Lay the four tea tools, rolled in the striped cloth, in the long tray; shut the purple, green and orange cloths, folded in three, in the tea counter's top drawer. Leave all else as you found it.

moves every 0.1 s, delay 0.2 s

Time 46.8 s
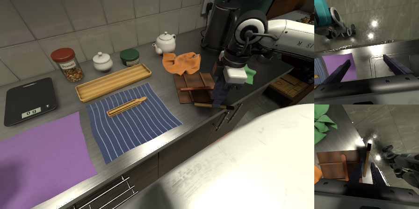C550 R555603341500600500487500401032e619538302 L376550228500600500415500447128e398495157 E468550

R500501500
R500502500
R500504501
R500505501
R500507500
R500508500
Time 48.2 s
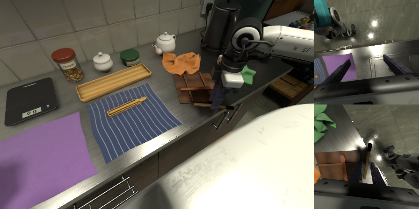C550 R555606342500600502487502401031e619538303 L376550228500600500415500447128e398495158 E468550

hold
hold
R500509498497500500495
hold
R500509496497500501495
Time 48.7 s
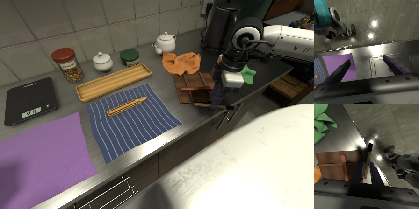C550 R555606343500600502487502401022e619538303 L376550228500600500415500447128e398495158 E468550

hold
R501509497497500500495
hold
R501509497497500500497
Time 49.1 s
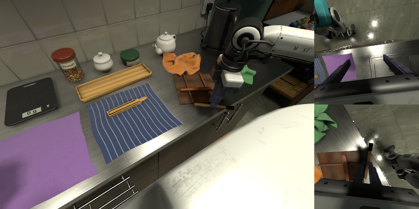C550 R555606342500600502487502401012e619538303 L376550228500600500415500447128e399495158 E468550

hold
R501509496497500500497
hold
R502509497498500500497
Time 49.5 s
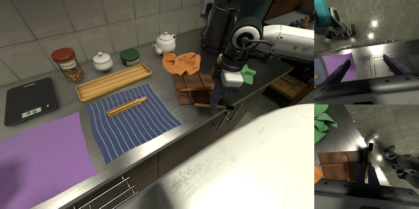C550 R555606342500600502487502401003e619538303 L376550228500600500415500447128e399495158 E468550

hold
hold
hold
R501509497497500500500
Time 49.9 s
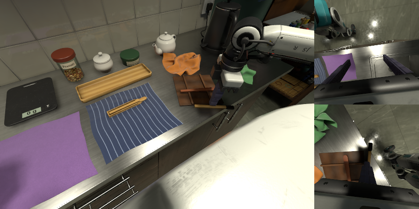C550 R555606342500600502487502401000e619538303 L376550228500600500415500447128e399495158 E468550

R501508497
R501507498
R501506499
R501505501
R501504503
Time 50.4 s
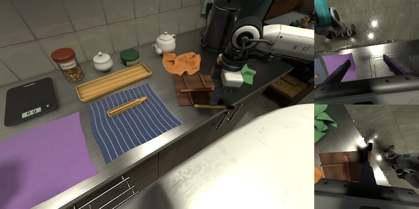C550 R554606342500600501487501401000e619538303 L376550228500600500415500447128e399495158 E468550

R500504506
R500505508
R500504505
R500504505
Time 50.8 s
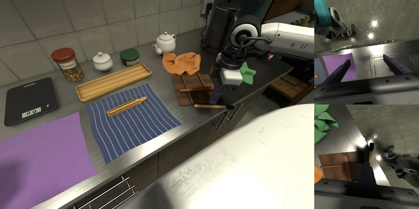C550 R554606344500600500488500401000e618537305 L376550228500600500415500447128e399495158 E468550

hold
R500504502
hold
hold
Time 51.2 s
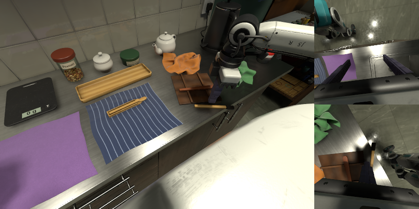C550 R554606345500600500487500401000e618536305 L376550228500600500415500447128e398495158 E468550

hold
R501503501
R501501501
R501498501
R500494500
R497493496500498500500
R496495492500496500500
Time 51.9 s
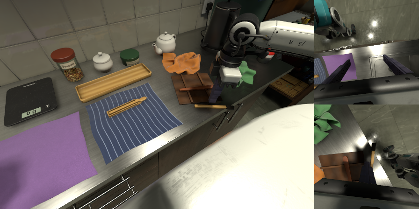C550 R554605345500600500487500401000e618536305 L376549228500600500415500447128e398495157 E468550

R495498491500495500500
R495500492500496500500
R496500494500497500500
R498500496500498500500
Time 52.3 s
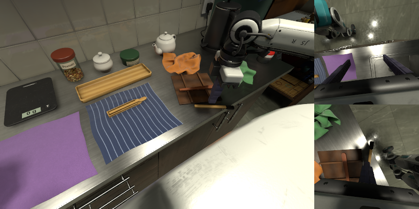C550 R552603342500600500494500400000e618536305 L376549228500600500415500447128e398495157 E468550

R499500498
hold
hold
R500500500500500500523
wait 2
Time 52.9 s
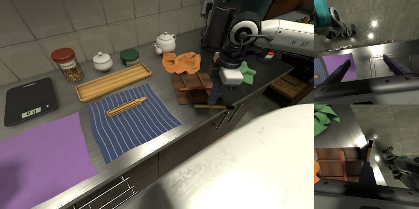C550 R552603341500600500495500400000e618536305 L376550228500600500415500447128e398495157 E468550

hold
hold
hold
hold
hold
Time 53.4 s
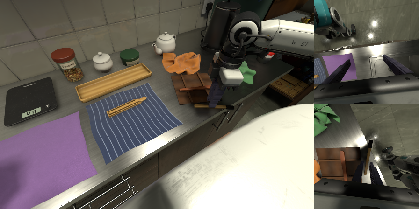C550 R552603341500600500495500400023e618536305 L376550228500600500415500447128e398495157 E468550

R500501500
R500502500
R500504500
R499505500
R499506500
R499507500
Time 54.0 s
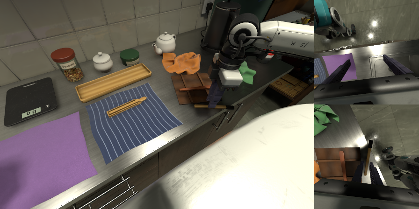C550 R551605341500600500495500400023e618536305 L376550228500600500415500447128e398495157 E468550

R499507500
R499506500
R499504500
hold
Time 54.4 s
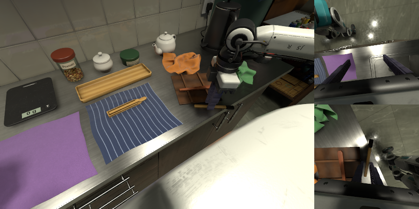C550 R551607341500600500495500400023e617536306 L376550228500600500415500447128e398495157 E468550

R500501500
hold
hold
R500501500500500500495
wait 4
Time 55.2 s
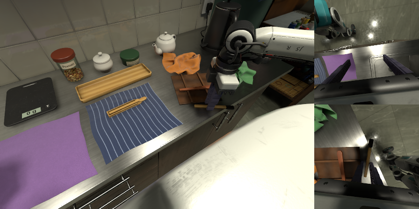C550 R551608341500600500495500400023e617536306 L376550228500600500415500447128e398495157 E468550

R500501500500500500495
hold
R500500500500500500496
hold
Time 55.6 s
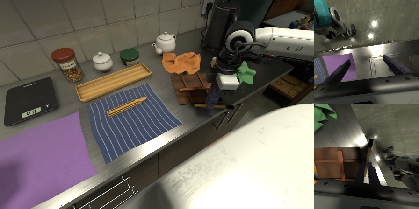C550 R551608341500600500495500400013e617536306 L376550228500600500415500447128e398495157 E468550

hold
hold
R500500500500500500497
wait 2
R500497500
R500493500
R499488499
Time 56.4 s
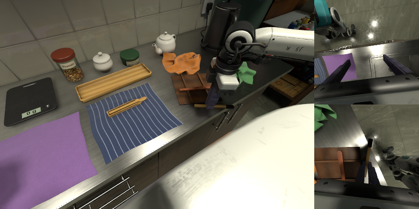C550 R551608341500600500495500400011e617536306 L376550228500600500415500447128e398495157 E468550

R498483499
R496478499
R491476499500499500500
R479481498500496500500
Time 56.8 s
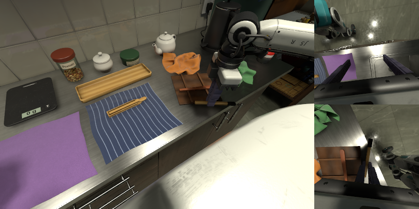C550 R550600340500600500495500400011e617535306 L376550228500600500415500447128e398495157 E468550

R467488497499492500500
R457494496499489500500
R451498496500488500500e462473532
R449500496500488500500e459473530
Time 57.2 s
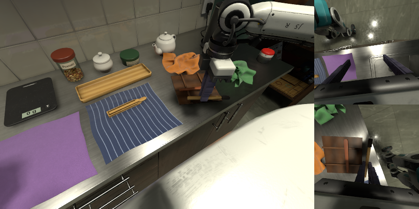C550 R537594339500600500506500400011e608527316 L376550228500600500415500447128e398495157 E468550

R449500496500488501500
R449501496500488501500
R449501496500488501500
R449500496500488501500
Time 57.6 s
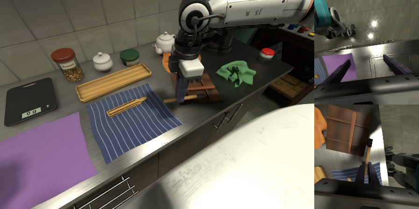C550 R515595338501600500524500403011e588517329 L376550228500600500415500447128e398495157 E468550

R449500496500488501500e450491513
R449500496500489501500e450492509
R449501496500489501500e451496506
R454503496500489501500
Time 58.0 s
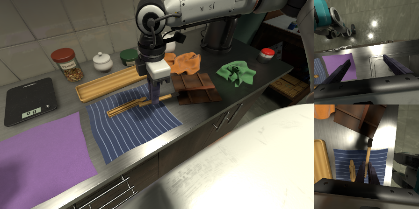C550 R492595336501600499541499409011e565513335 L376550228500600500415500447128e398495157 E468550

R460507497501490501500
R470513498
R478518499
R486518499500500501500
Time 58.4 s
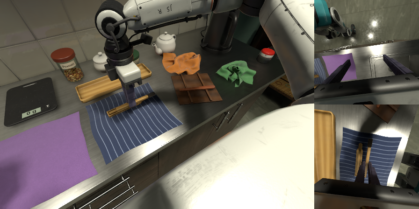C550 R475598334501600500553499415011e548515336 L376550228500600500415500447128e399495157 E468550

R492516499
R496512500
R499507501
R500504500
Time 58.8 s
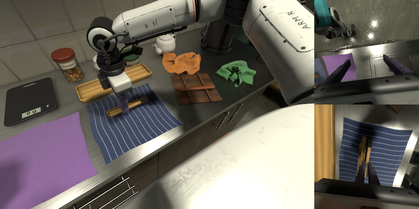C550 R470605334500600500553500415011e543519336 L376550228500600500415500447128e398495157 E468550

R500502500
hold
hold
R500500500500500500508
hold
